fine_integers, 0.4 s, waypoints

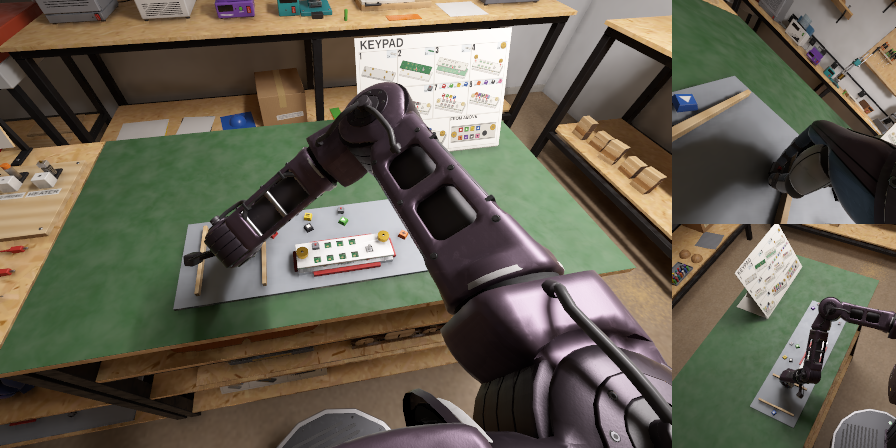R 517 -8 22, 5 -1 -100, 97 -25 5, 4, tips 13 27 105, 13 50 106, 6 37 62, -8 34 55, -18 33 50. Base. Head -24 52. Camera 121 -32 552, 57 -25 -78, -40 -92 0
51729,-809,2230,24525,18953,485,378,1274,2702,10471,1336,5025,10564,564,3653,6184,-805,3404,5513,-1770,3280,4972,0,0,0,-4124,9004

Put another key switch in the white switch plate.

51091,-2237,3912,24449,19132,442,0,1280,3621,10264,1442,4097,10344,567,3665,5677,-800,3400,5088,-1675,3274,4700,-31,31,-8,-4099,9005
